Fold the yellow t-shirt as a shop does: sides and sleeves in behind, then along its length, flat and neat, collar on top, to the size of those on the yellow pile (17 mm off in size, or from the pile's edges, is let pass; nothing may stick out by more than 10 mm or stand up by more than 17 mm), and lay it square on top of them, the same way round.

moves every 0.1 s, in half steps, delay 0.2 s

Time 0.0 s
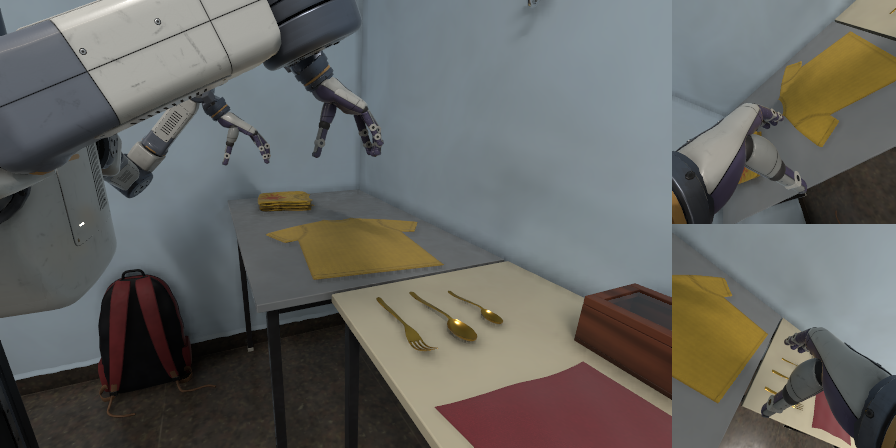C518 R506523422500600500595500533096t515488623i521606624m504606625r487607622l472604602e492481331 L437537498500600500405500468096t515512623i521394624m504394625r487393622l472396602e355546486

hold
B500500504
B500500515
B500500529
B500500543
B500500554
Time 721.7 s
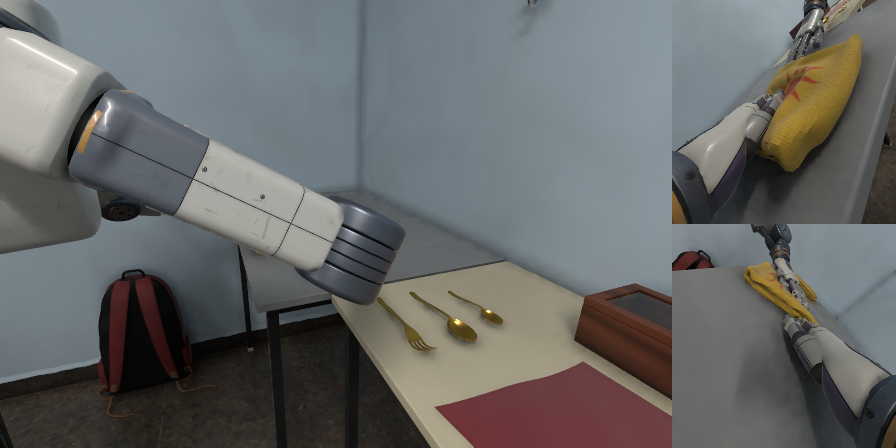C518 R492605445490595531469468589030t556604575i526643597m504653601r482645597l460623585e505540333 L458606499536592486414538533030t555396574i527356597m504346602r483355598l460378585e358558468

R496498515503500500500
R496498515
R495498514
R495498514
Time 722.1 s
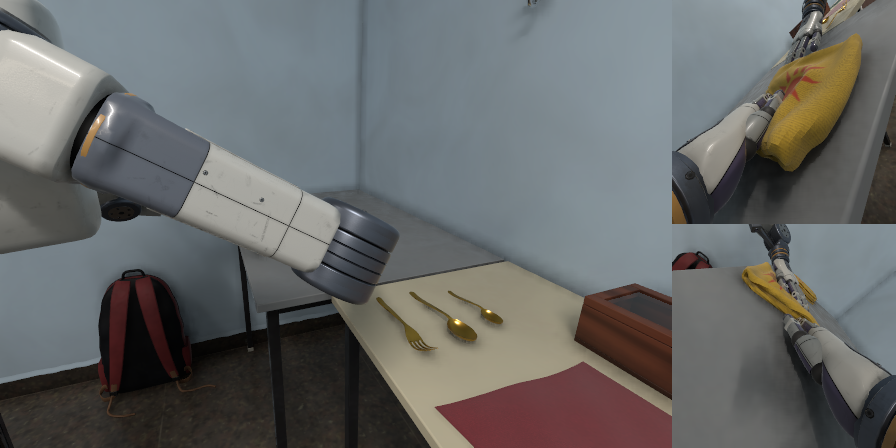C518 R491605448489594532469466589030t556604575i526643597m504653601r482645597l460623585e503542335 L457606499536592486414538533030t555396574i527356597m504346602r483355598l460378585e358558468

R498496513 Li500501501
R498496513502500501500
R495496514
R493496512
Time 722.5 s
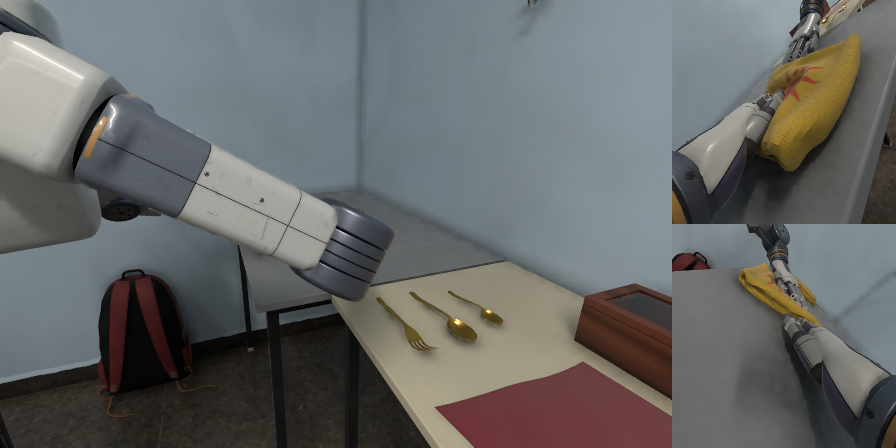C518 R490605451489594532469466589030t556604575i526643597m504653601r482645597l460623585e503541337 L458606499536592486414538533030t555396574i527356597m504346602r483355598l460378585e358558468

R496494512503500500500
R497496510
R497498510
R496496512
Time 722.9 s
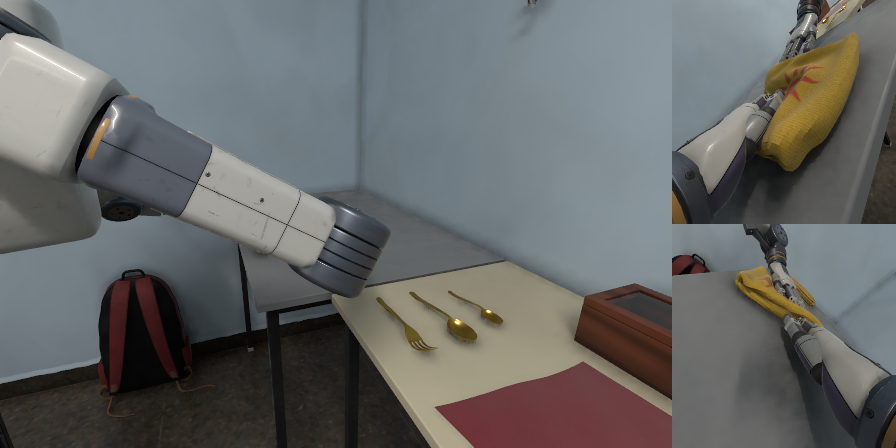C518 R488604454489593534469464588030t556604575i526643597m504653601r482645597l460623585e502542340 L457606499536592486414538533030t555396574i527357597m504346602r483355598l460378585e358558468

R497498510502500501500
R498500509
hold
R499500502
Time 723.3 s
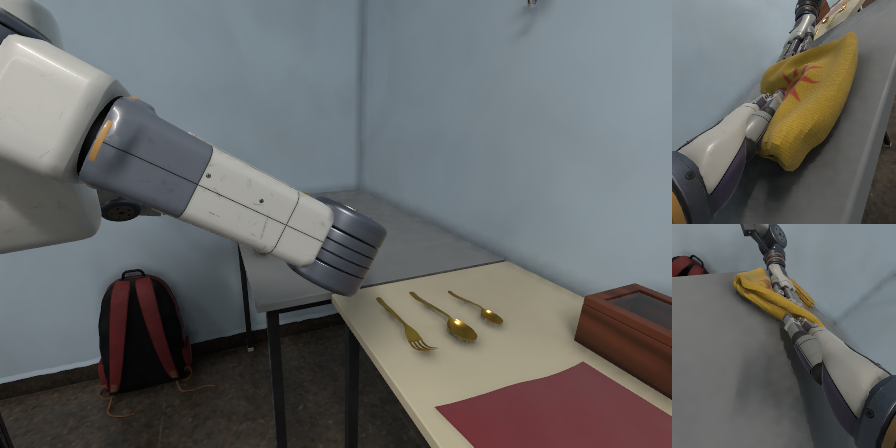C518 R488603456488593534470464588030t556604575i526643597m504653601r482645597l460623585e501542341 L457606499536592486414538533030t555396574i527357597m504346602r483355598l460378585e358558468

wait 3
Li501501500
hold
hold
R499498502503500500500 L500502500500500497500
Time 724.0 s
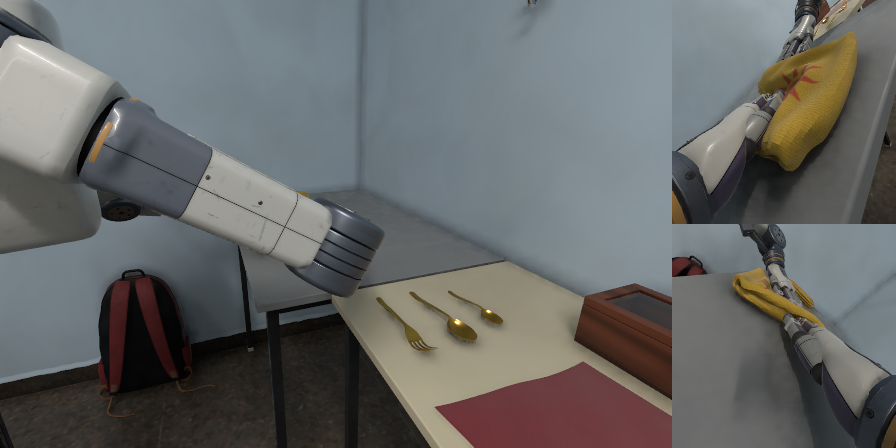C518 R488603456488593535470463588030t556604575i526643597m504653601r482645597l460623585e501543342 L458606499536592486414538533029t555396574i527357597m504346602r483355598l460378585e358558468

R499496504 L502502501i500501501
R499494504502500501500 L502502501498500496500
R499494504502500501500e500496503 L503500500498500496500i499501501
R497496508e499498504 L503502500498500496500i499500501
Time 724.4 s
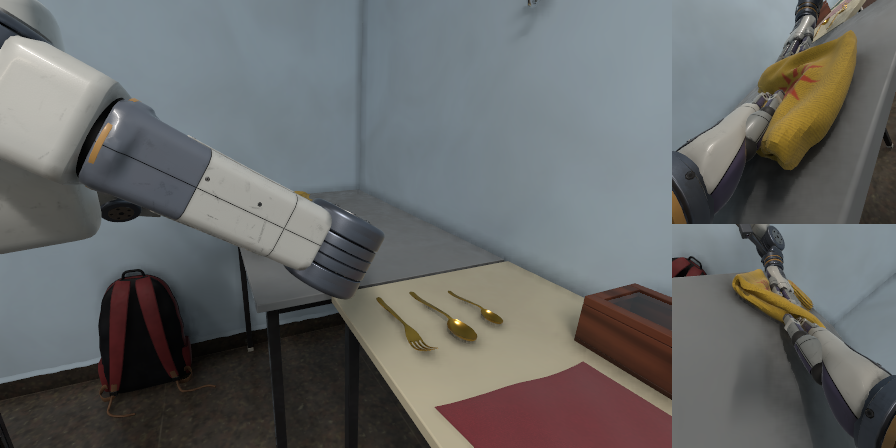C518 R488602457488593536470462587030t556604575i526643597m504653601r482645597l460623585e500543342 L458606499537592486414540533029t555396574i527357597m504346602r483355598l460378585e358558468

R496496509503500500500e498502506 L503500500498500496500i499499500
R496498509504500501500e495506506 L502500501498500496500
R497500510 L502500501499500494500
R497504510502500501500
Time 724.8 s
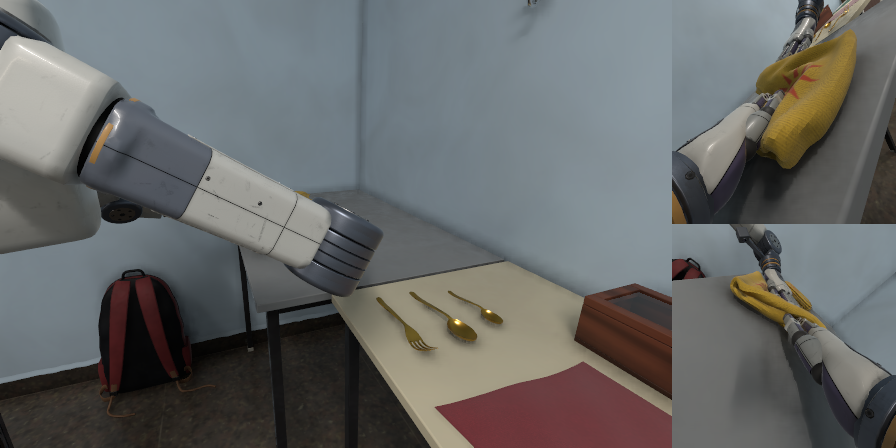C518 R487602458488592537470461587030t556604575i526643597m504653601r482645597l460623585e500543343 L458606499540590484416543533030t555396574i527357597m504346602r483355598l460378585e359559467

R496508509502500501500 L501502498498500496500
R497512508502500501500
R497512508502500501500
R500510507503500500500
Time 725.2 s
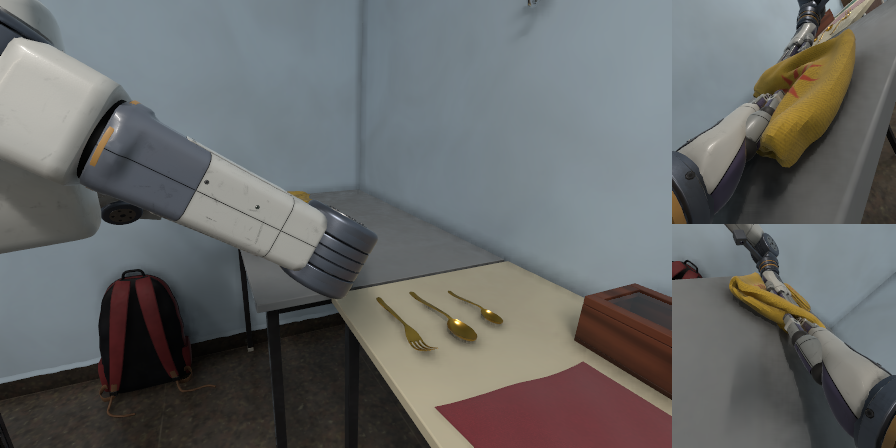C518 R486602460487591539470459586030t556604575i526643597m504653601r482645597l460623585e498545344 L459606499543589484417546532030t555396574i526357597m504346602r483355598l460378585e359560466

R498510506503500500500
R499510504502500501500
R499510504502500501500
R499510502503500500500
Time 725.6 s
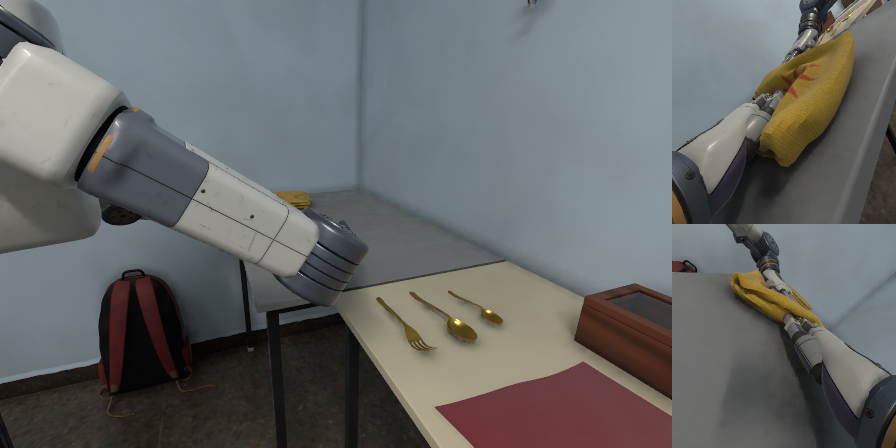C518 R486605462486590540470457585030t556604575i526643597m504653601r482645597l460623585e495548345 L459606499543589483417546532030t555396574i526357597m504346602r483355598l460378585e359560466

R500508500503500500500m500500501
R500506500502500501500
R499504502502500501500
hold
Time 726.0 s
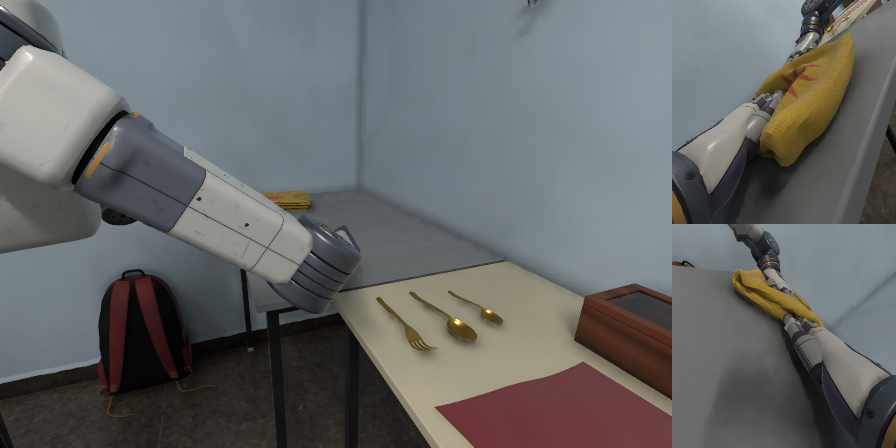C518 R486607462486590542470456585030t556604575i526644597m504654601r482645597l460623585e493551345 L459606499543589483417546532030t555396574i526357597m504346602r483355598l460378585e359560466

hold
Rm501499501
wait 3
Rm500499500
hold
Lt499500500
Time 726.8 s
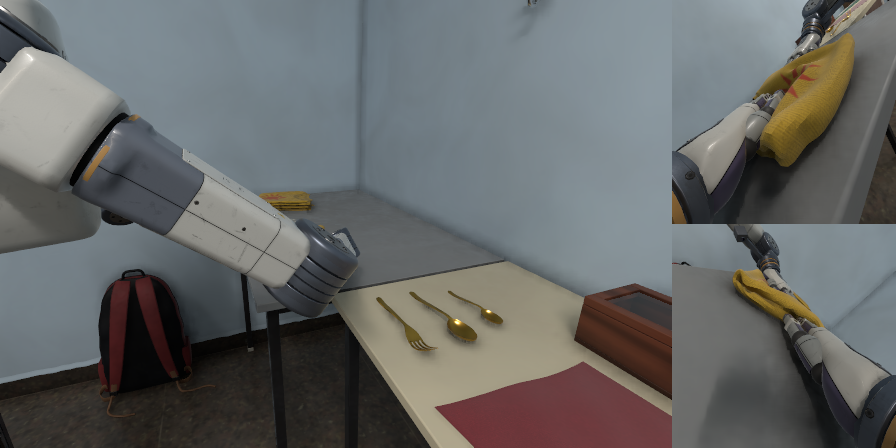C518 R485607462486589543471455584030t556604575i526644597m505653602r482645597l460623585e493551345 L459606499543589483417546532030t555396574i526357597m504346602r483355598l460378585e359560466

Lt498500500
Rm499500501 Lt498499500
Lt498499500
Lt497499500
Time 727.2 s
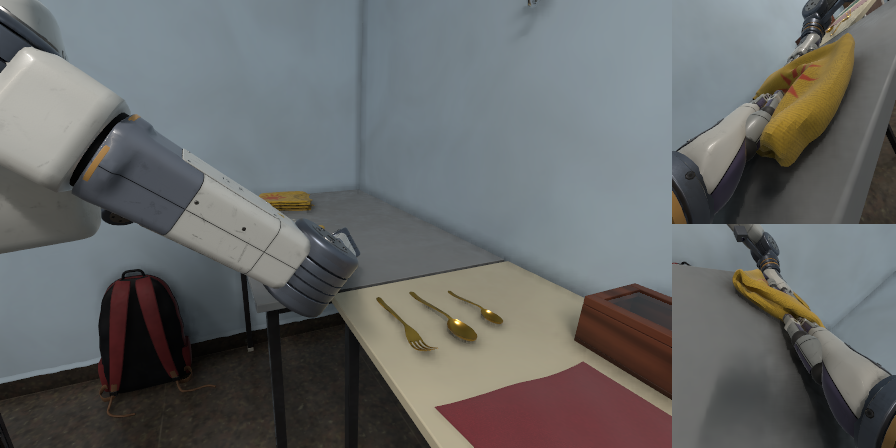C518 R485607462486589543471455584030t556604575i526644597m505653602r482645597l460623585e493551345 L459606499543589483417546532029t554396574i526357597m504346602r483355598l460378585e359560466

hold
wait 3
L502494501500504500500
L500488503502506501500
L500484503502508501500t501500501
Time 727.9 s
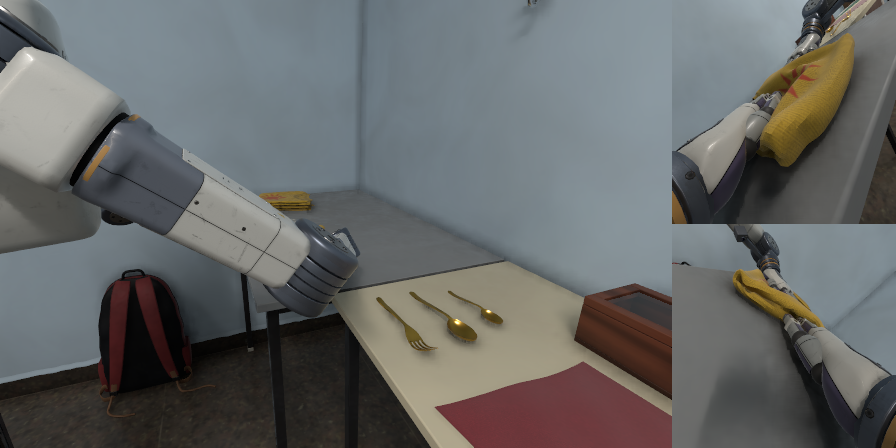C518 R485607462486589543470455584030t556604575i526644597m504653602r482645597l460623585e493551345 L459606499543589483417546532028t551395574i526357597m504346602r483355598l460378585e359560466

Rm500499500 L500480503500512500500t503501500
L503480502499514502500t504501500
Rm500500499 L504480501499514502500
L504482501502514501500
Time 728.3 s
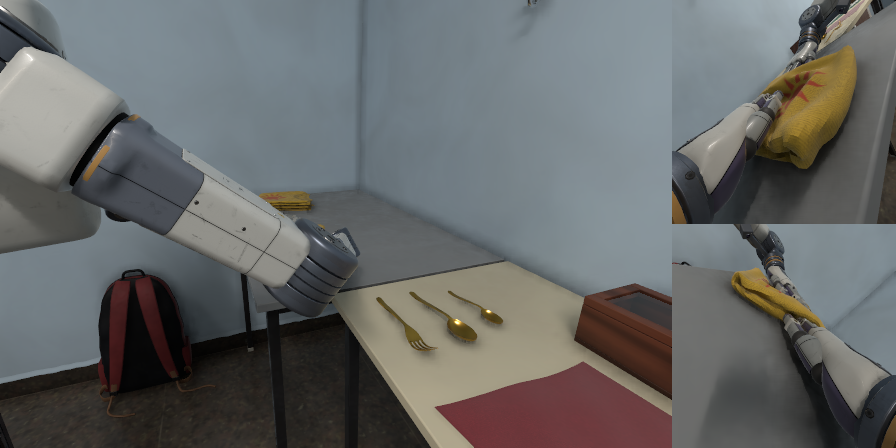C518 R485607462486589543470455584030t556604575i526644597m504652602r482645597l460623585e493551345 L459602499541589480420545540029t553395574i526357597m504346602r483355598l460378585e362557469

Rm500501500 L506482502502514501500
L509482502500516500500
L510484500499516502500
L511484498499516502500
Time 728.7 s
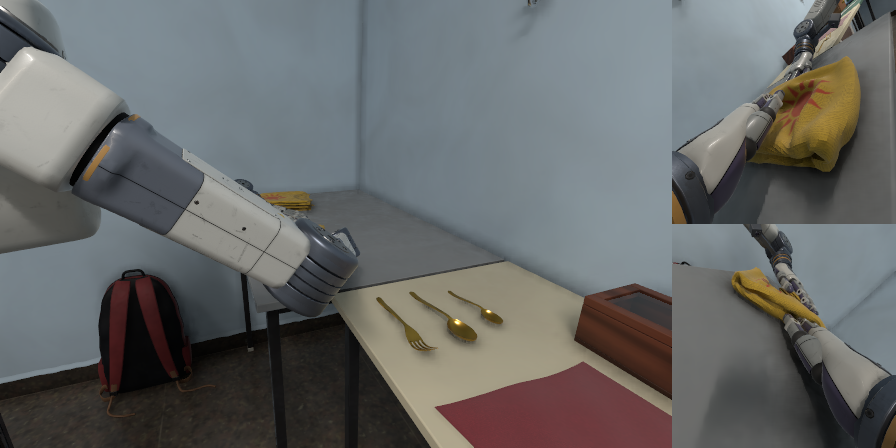C518 R485607462486589543470455584030t556604575i526644597m504654601r482645597l460623585e493551345 L460598500538589476425545548029t555396574i526357597m504346602r483355598l460378585e367554472

L512486497502516501500
L512490497502514501500
L513492500500512500500
L513492500500512500500
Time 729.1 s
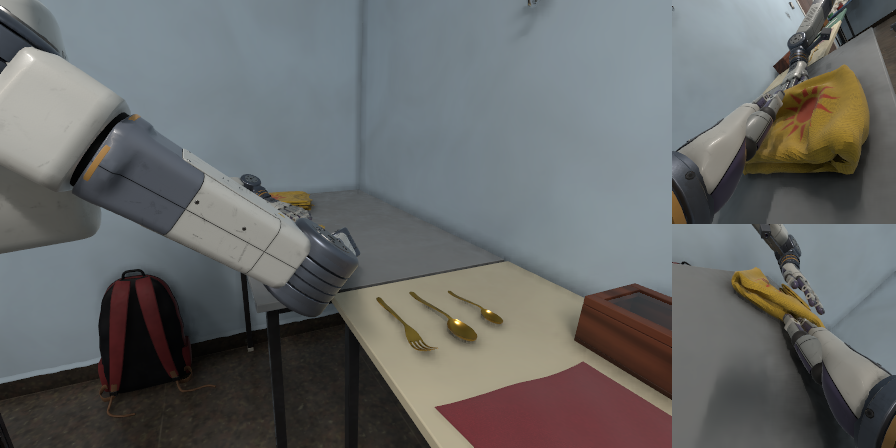C518 R485607462486589543470455584030t556604575i526644597m504654602r482645597l460623585e493551345 L462595499534590473430544557029t555396574i526357597m504346602r483355598l460378585e374551474

L512494497500510503500
L510496497
L508500496500502500500
L508506493
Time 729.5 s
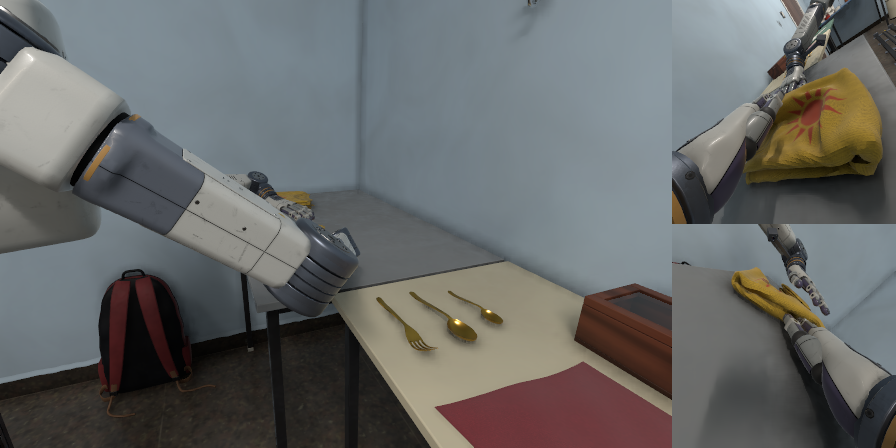C518 R486607462486589543470455584030t556604575i526644597m504654602r482645597l460623585e493551345 L465594499531590470434543562029t555396574i526357597m504346602r483355598l460378585e380548475

L507512488
L505516486
L503516490
L503516492
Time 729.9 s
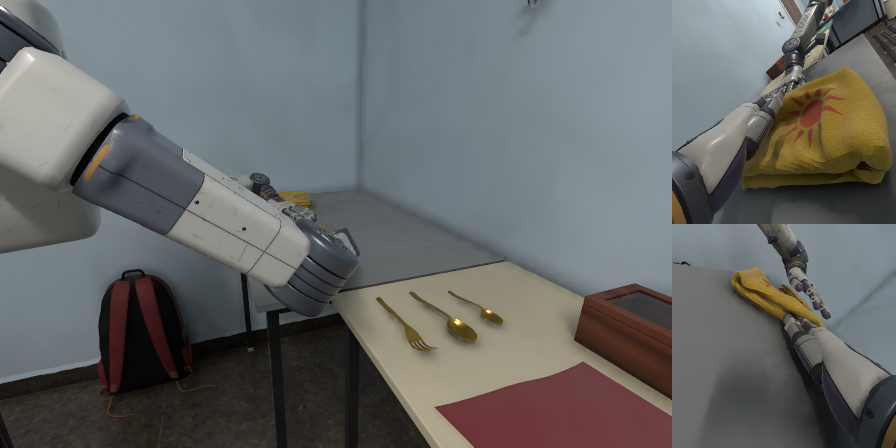C518 R485607463486589543470455584030t556604575i526644597m504654602r482645597l460623585e493551345 L466595497531590470434543562029t555396574i526357597m504346602r483355598l460378585e381549474

L502516494
L502516494
L501514496
L501512496i501500500
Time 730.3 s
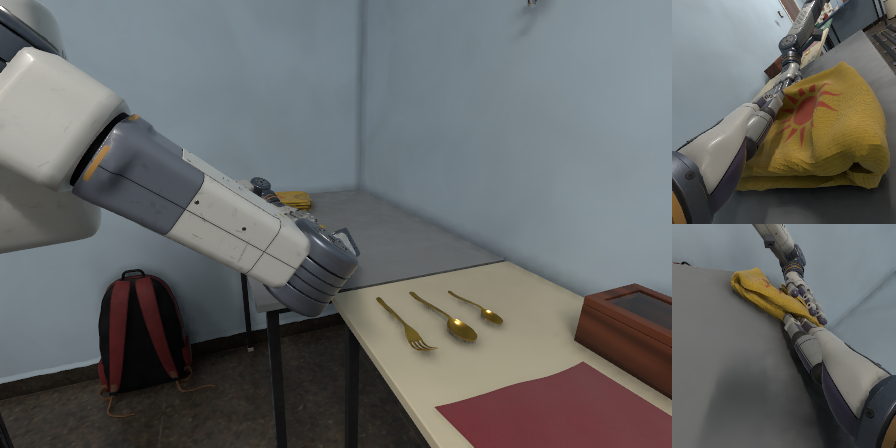C518 R485607462486589543470455584030t556604575i526644597m504653602r482645597l460623585e493551345 L467599495532590470434543562030t555396574i526356597m504346602r483355598l460378585e381551472

L501510496
Ri501500500 L502506494m501501501
L503504492i501502502
Rm500501498 L503502490i501502503m501502501
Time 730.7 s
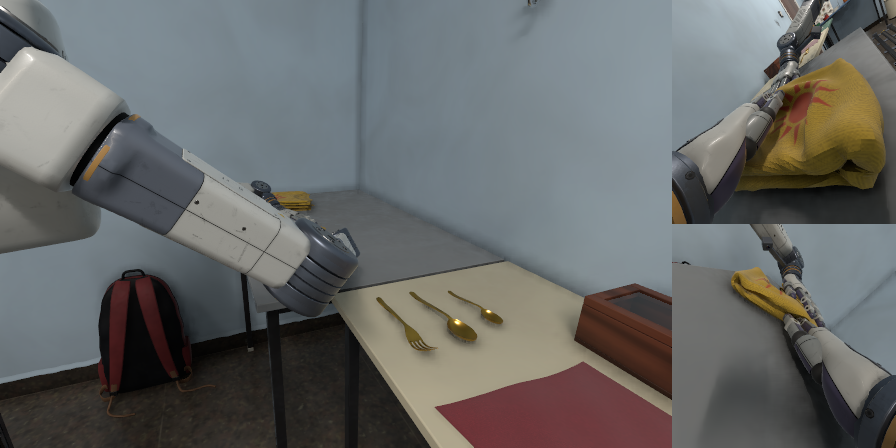C518 R485607462486589542470455584030t556604575i526643597m504653603r482645597l460623585e493551345 L467601494532590470434544561030t555396574i526355595m504346601r483355598l460378585e382551472

L504500488m501502501e489502502
Ri500500499 L502500487i501503503
Rm500502497 L504500488i501502502m500501501
L504502488i500502502m500501502
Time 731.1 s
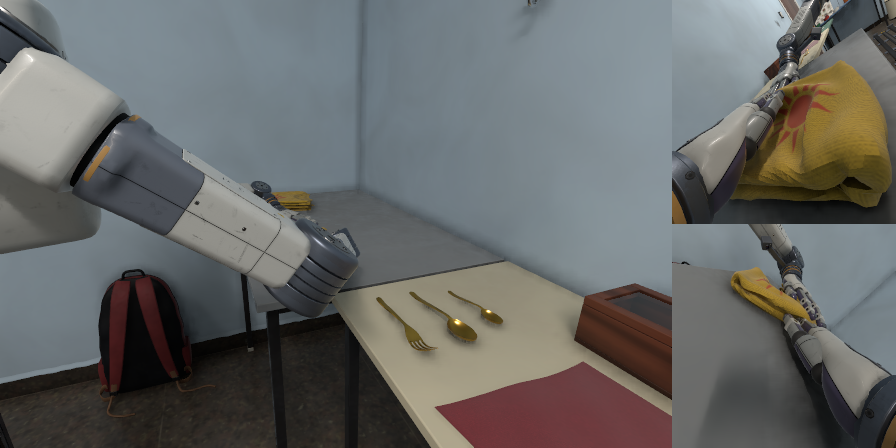C518 R485607462486589542471455584029t556604575i527643597m504652603r482645598l460623585e493551345 L468600492532590470434544561029t555396574i527356596m505347601r483355598l460378585e380552472

L503502490i500502502
hold
Rm500502498
Li501502502
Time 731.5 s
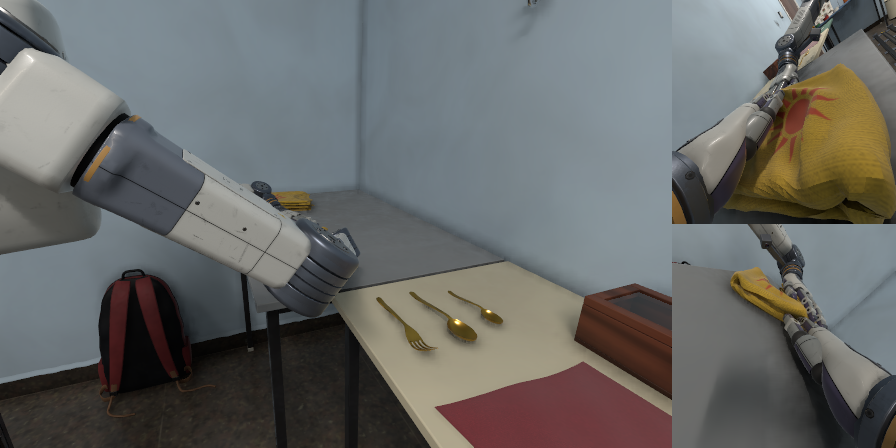C518 R485607462486589542470455584030t556604575i527643597m505654601r482645598l460623585e493551345 L468600490532590470435544561029t555396574i527357597m505347603r483355598l460378585e379553471

Ri501501499 L501502498
Lm499500500
Rm499501499
hold
Ri500501500
hold
Li500501501
Ri500501499
Ri500501498m500501500 Li500500501
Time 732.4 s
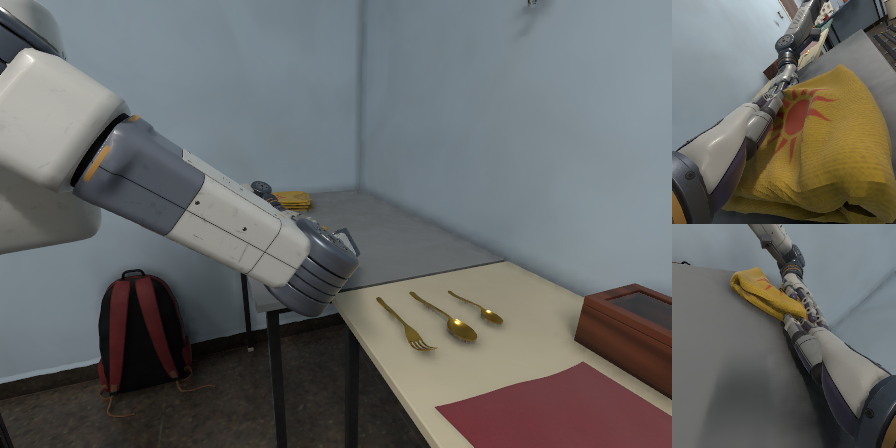C518 R485607462486589542470455584031t556604575i527644596m504654601r482645598l460623585e493551345 L469600490532590470435544561029t555396574i527357597m504347602r483355598l460378585e379553471

Lt500501502
Ri500501498 Lt500502503
Ri500502498
Ri500502498m500501499
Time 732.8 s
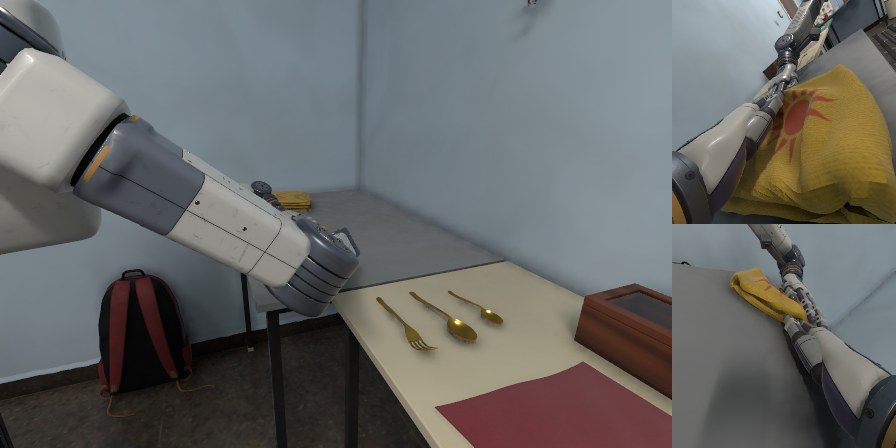C518 R485607463486589542471455584030t556604575i527643598m504654602r482645598l460623585e493551345 L469600490532590470434544562029t555396575i527357598m504347602r482355597l460378585e379553471

Ri500502497m500501498
Ri501501497
Ri501501497m500502497
Ri500501498m500502497
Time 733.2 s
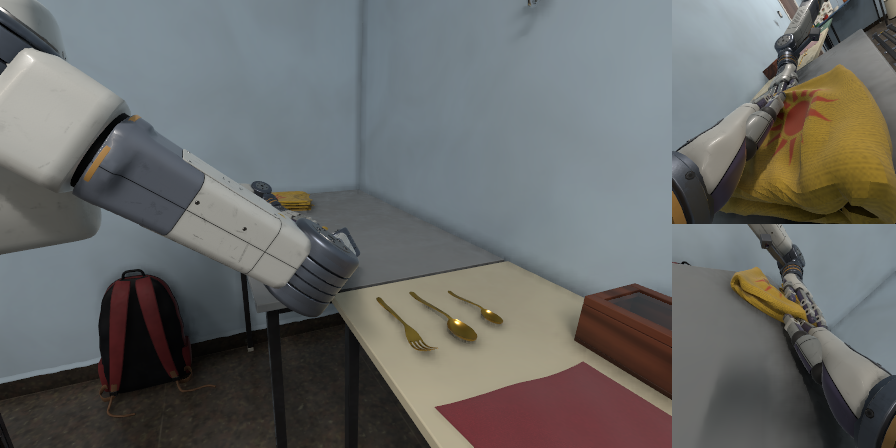C518 R485607463486589542471455584030t556604575i526644597m504654602r482645598l460623585e493551345 L469600490532590470434544562031t555398577i527357598m504347602r482355597l460378585e379553471

Rm500501498
Rm500501498r501500499
Ri500501498m500501498
Ri501503496m500503496
Ri501503495
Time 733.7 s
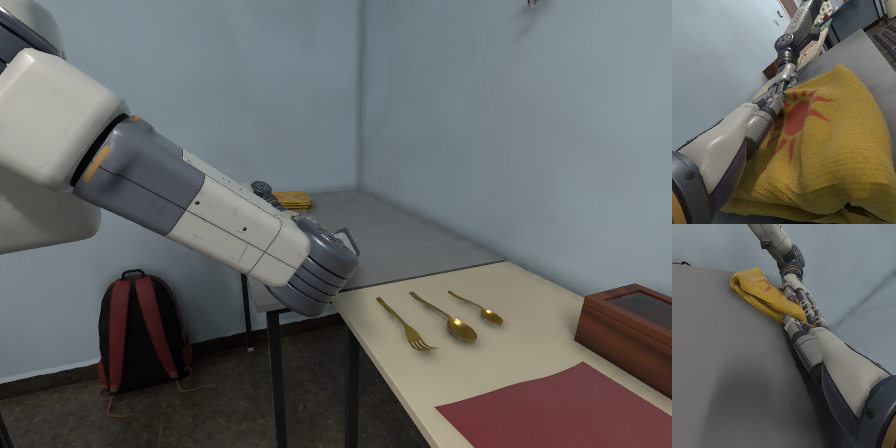C518 R485607463486589543471455584028t556604575i526642599m504651605r483644598l460623585e493551345 L469600490532590470434544562030t555398577i527357598m504347602r482355597l460378585e379553471

Ri501503494m500504495r500501499 Lt500498497i500499498
Ri501502495m501504494
Ri500502498m500503496r499502499 Li500499499
Ri500501498m500502498
Ri500499501
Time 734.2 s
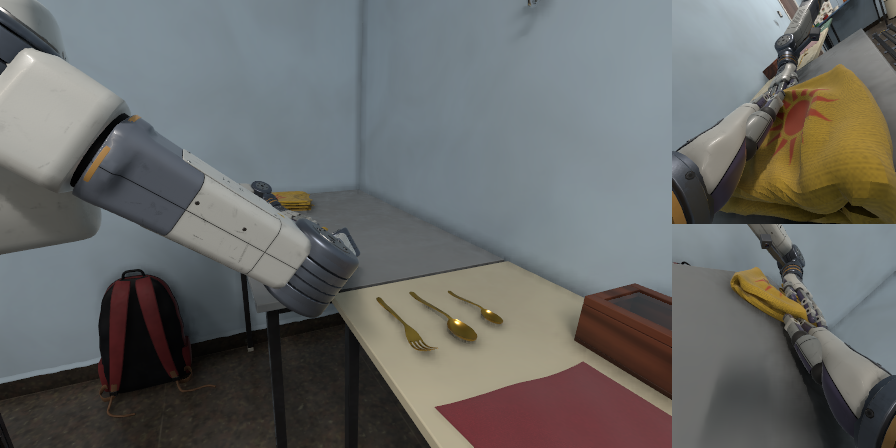C518 R485607462486589543471455584030t556604575i527644596m504653603r483644597l460623585e493551345 L469600490532590470434544562029t555396575i527357597m504347602r482355597l460378585e379553471

Ri500499500r500500499 Li500501500
Rm500502497 L500500500i500501500
Rr500500499 Li500500499
Rm500500499
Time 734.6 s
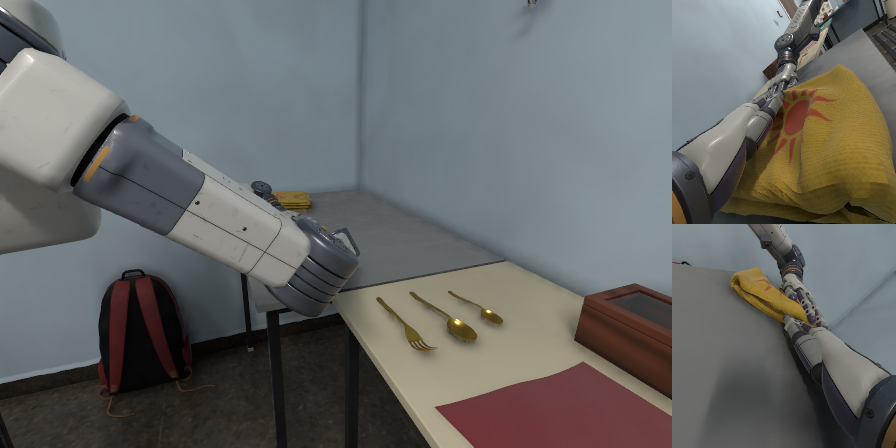C518 R485607462486589542470455584030t556604575i526642599m504654602r482645597l460623585e493551345 L469600490532590470434543562029t555396574i527357597m504347602r482355597l460378585e379553471

Ri501503496m500499500 Lm500499500
Ri501503495 L500500500i500500501
Ri501503494 L498496499
Ri500502495 L496492499500500500500m501501500
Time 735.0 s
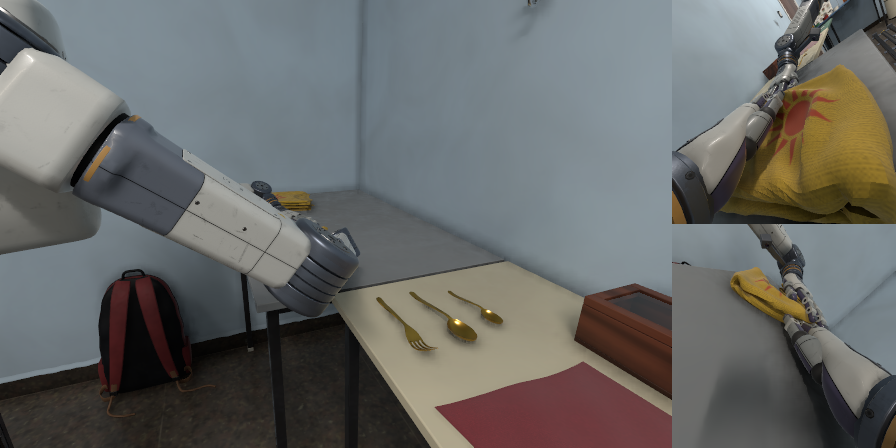C518 R485607462486589542471455584029t556604575i527643598m504653602r482645597l460623585e493551345 L469600490532590470434544562030t555396574i527356596m504345601r482355597l460378585e379553471

R500500500i500502497 L494488498m501500499
Rr500500501 L490488497498500499500m501500500
Ri500499502m500500501 L485488496
L480488493m500501501
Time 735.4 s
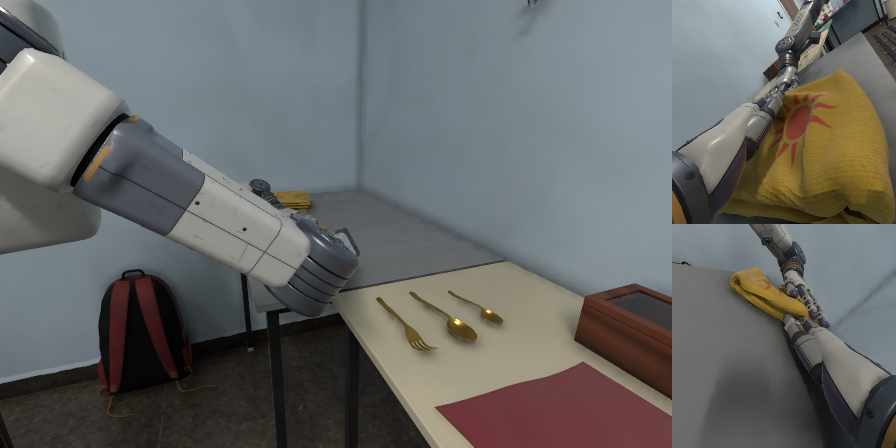C518 R486607463486589543470455584031t556604575i527645595m504653601r482645596l460623585e493551345 L468598489532590470435544562029t555396574i527356597m505346601r482355597l460378585e378553472

L476492492498500499500
L472496491
Rr500500499 L470498490498500499500
L468502489
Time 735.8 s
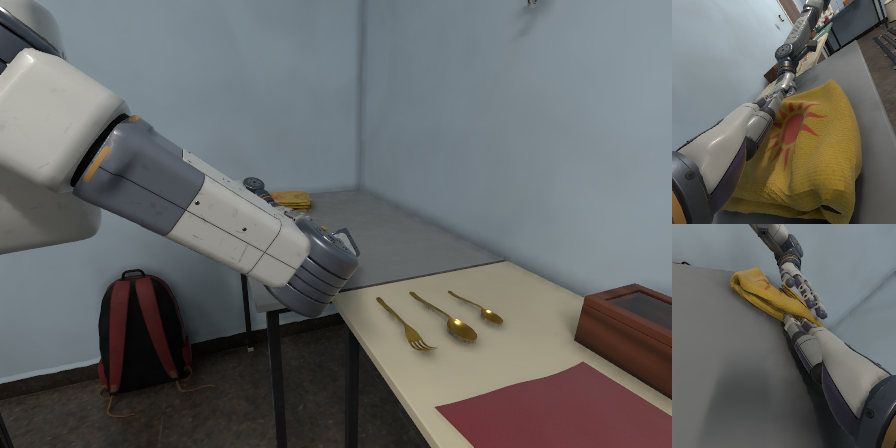C518 R486607462486589543470455584030t556604575i527644597m504653602r482645598l460623585e493551345 L462596488533589469435545561029t555396574i527356597m505347602r483355598l460378585e370555471

Rr500500499 L468506489498500499500
L472510491498500499500
Rr500500501 L476514492498500499500
L480516493497500498500
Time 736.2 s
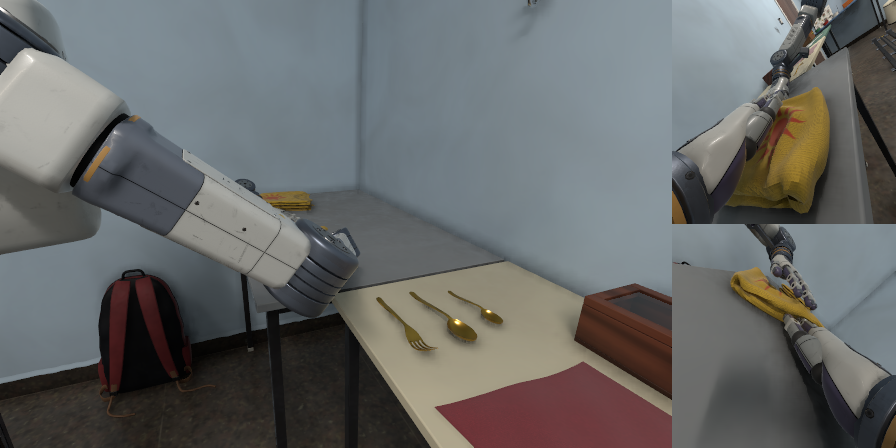C518 R485607462486589543470455584030t556604575i527644597m504653602r482645597l460623585e493551345 L456597485534589469435546561029t555396574i527356597m505347602r483355598l460378585e362556470

L484518495
L488518496
L492518497
L497516498
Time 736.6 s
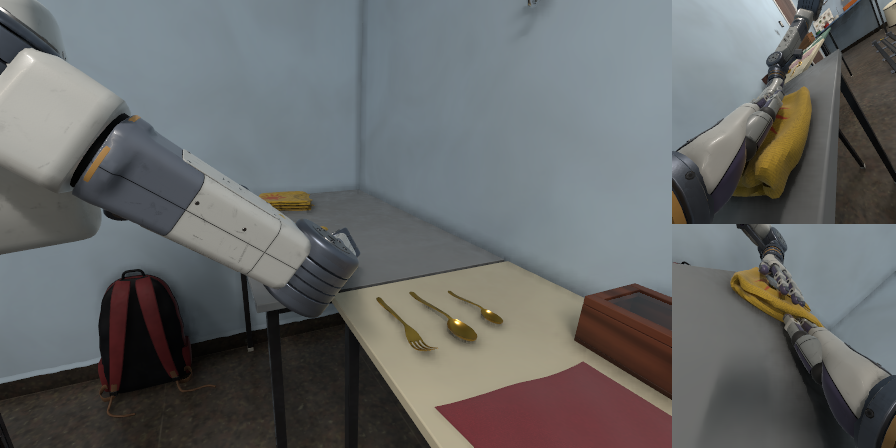C518 R485607462486589543470455584030t556604575i527644597m504653602r482645598l460623585e493551345 L452601484535588467436548560029t555396574i527356597m505347602r483355598l460378585e359558468

L500516500
L500516500
L500516500
L500514500
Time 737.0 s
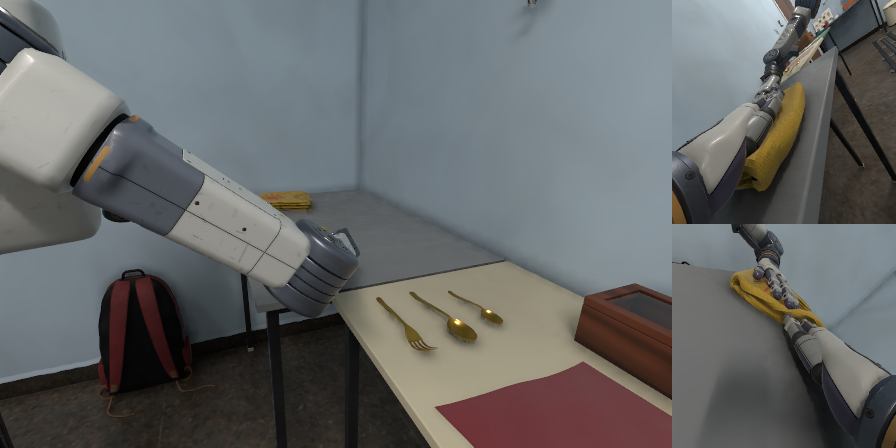C518 R486607462486589543470455584030t556604575i527643597m504653602r482645598l460623585e493551345 L452604484535588467436548560029t555396574i527356597m505347602r482355597l460378585e360559468

Ri500500499 L500512500500500500500r500501501
L500510500t501500500
L500508500r500502502
L500508500
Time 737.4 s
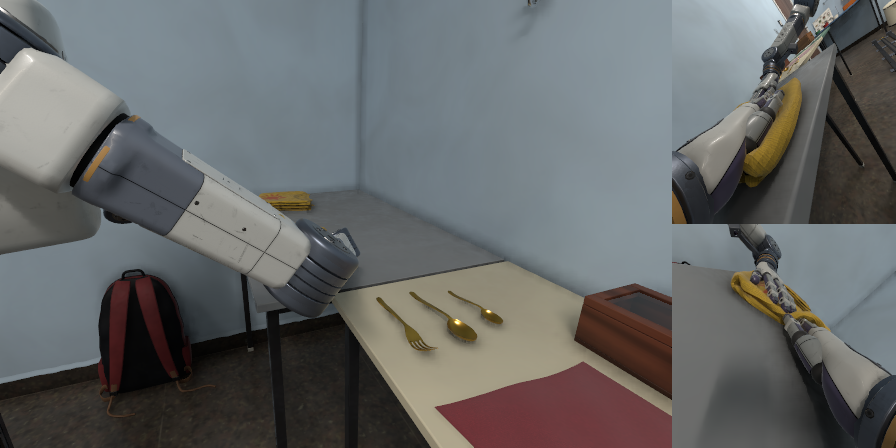C518 R486607462486589543470455584029t556604575i527642598m504653602r482645598l460623585e493551345 L452606484535588467436548560029t555396574i527356597m505347602r482354596l460377585e361559467

Ri500501499 L500508500t501501500r500502503
Lr500502503l501500501
Ri500502499 Lt500501500r500503504
Li500500499m499500501
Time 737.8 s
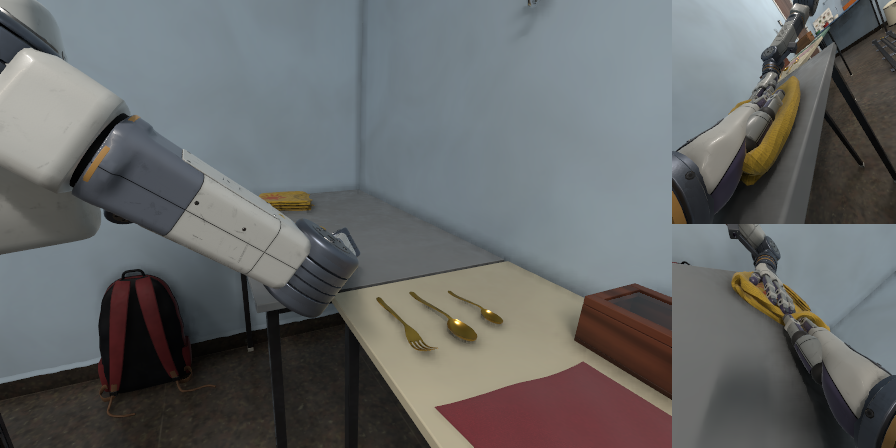C518 R486607462486589543470455584030t556604575i527643597m504653602r482645598l460623585e493551345 L452607484535588467436548560030t556396574i527356597m505347601r482354596l460377584e361559467

Lt500500501r500503503
Ri500501498 Lt499499500
Ri501500499 Lt499499500m500500499
Ri501501498 Li500500501m500499498
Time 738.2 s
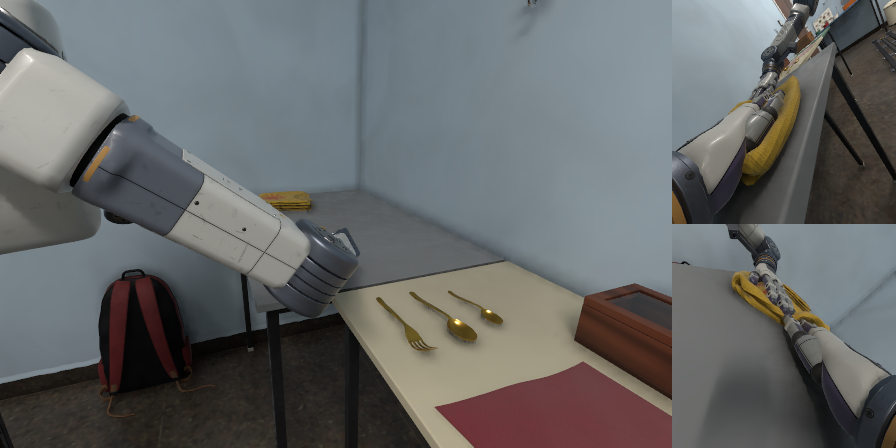C518 R486607462486589543470455584030t556604575i526644597m504653602r482645598l460623585e493551345 L452607484535588467436548560030t556397574i527356596m504346602r483355597l461377585e361559467

Ri501501498 Lm500500499
R502498501i501501498 Lm500501501
R503496502i501501497
R506496502i501501496 Li500500499l499500500
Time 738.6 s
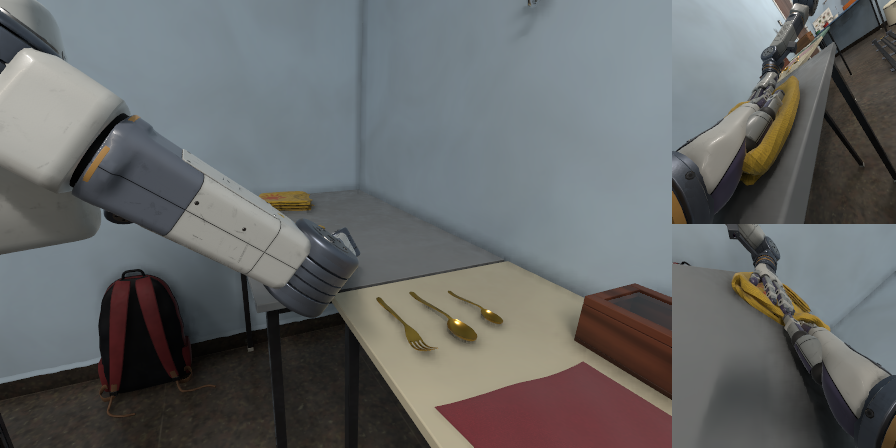C518 R485607462486589543471455584029t556604575i526642599m504653602r482645598l460623585e493551345 L452607484535588467436548560030t555396574i527356596m504346601r483355597l460377585e361559467

R509498504i500500499
R514498505i500501498 Li500501500
R515500506i500502498 Ll500501501
R518500506 Li500500501
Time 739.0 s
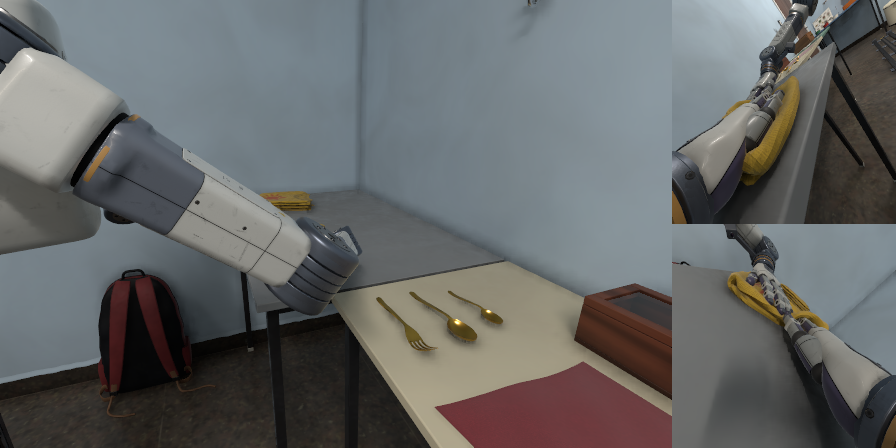C518 R487606463486589543470455584029t556604575i527641599m505653602r482645598l460623585e493551346 L452607484535588467436548560029t555396574i527356596m504347602r482355597l460377585e361559467

R522502507
R527502508 Lt500500501
R527504508 Lt501500501r500502502
R527506508 Li500500499
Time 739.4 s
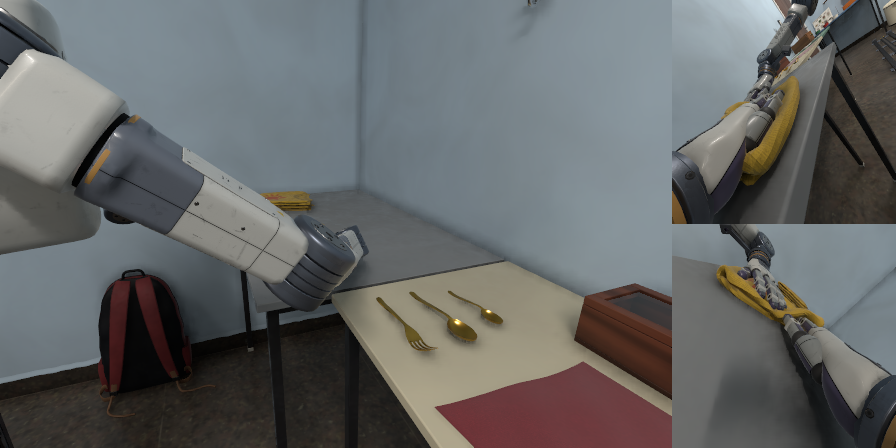C518 R491606464486589543470455584030t556604575i527643597m504653602r482645598l460623585e492551348 L452607484535588467436548560030t555396574i527356596m504347602r482355598l460377585e361559467

R528506509 Lt502501500
R530504510 Lt501500500i500501500l501500500
R530504507
R530504507 Lt499500500i500500501
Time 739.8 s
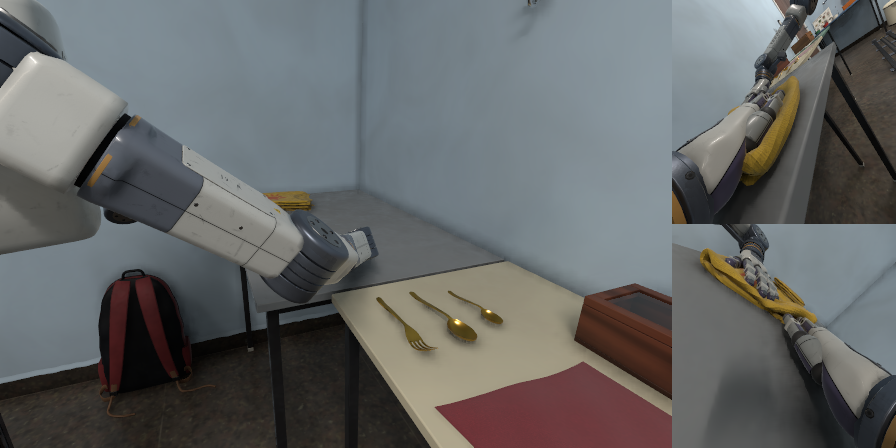C518 R498607466485589543471455584030t556604575i527643597m504653602r482645598l460623585e489550354 L452607484535588467436548560030t557397575i527356596m504347602r482356598l460377585e361559467

R531502509 Lt501500500r500501502
R530502507 Lt499500500
R531502506 Lr500501502
R529500505 Ll500501501
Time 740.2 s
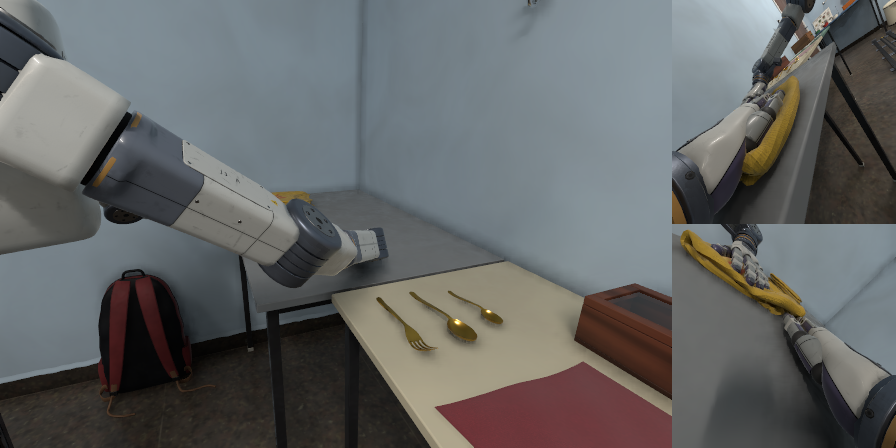C518 R504608468485589543470455584030t556604575i527643597m504653602r482645598l460623585e487547360 L452607484535588467436548560030t557397574i527356596m504347602r482355598l460377585e361559467

R526496499 Li500500499r500501501
R524494491 Lr500500499
R521492488 Li500501500
R513496492 Lr500500499
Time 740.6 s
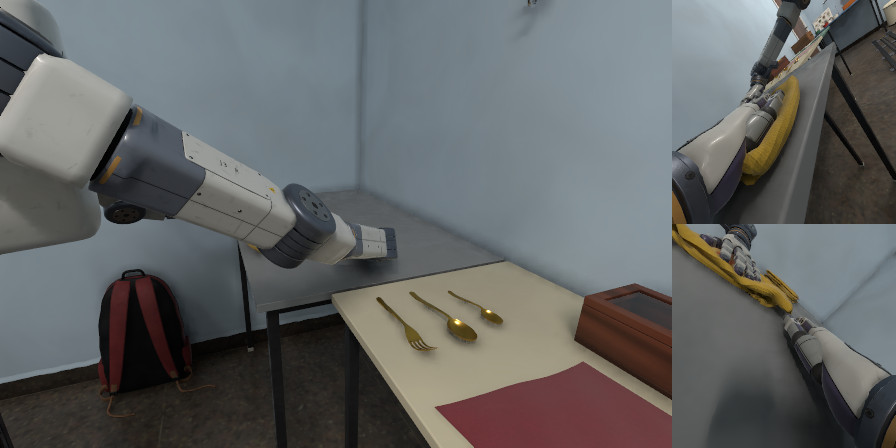C518 R509607468486589543470455584030t556604575i527643597m504653602r482645598l460623585e486544365 L452607484535588467436548560030t555396574i527356596m504347602r482356598l460377585e361559467

hold
Lr500499497
Lr500499497
Lr500498496
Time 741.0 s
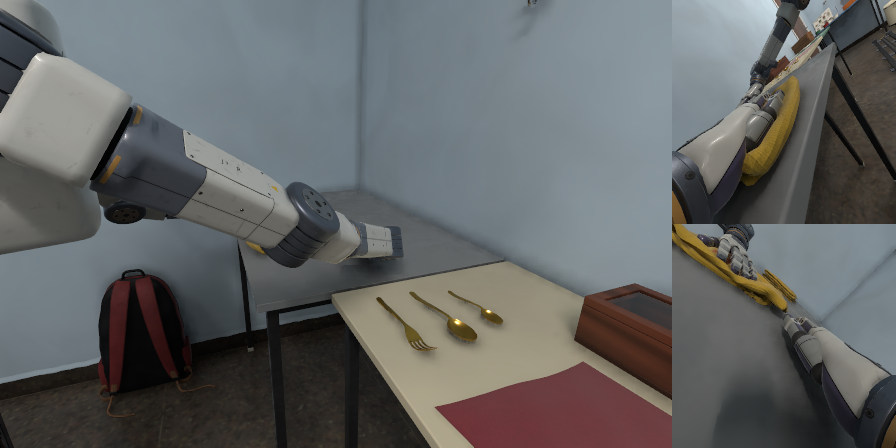C518 R512606466486589543470455584030t556604575i527643597m504653602r482645598l460623585e487543365 L452607484535588467436548560029t555396574i527357596m504347602r482356599l460378585e361559467

Lr499498495
R500500500 Lr499497493
R500490500 Lr499496492l499500500
R500480497 Lr500499496
R495472494e529502459 Lt500500499r500501502
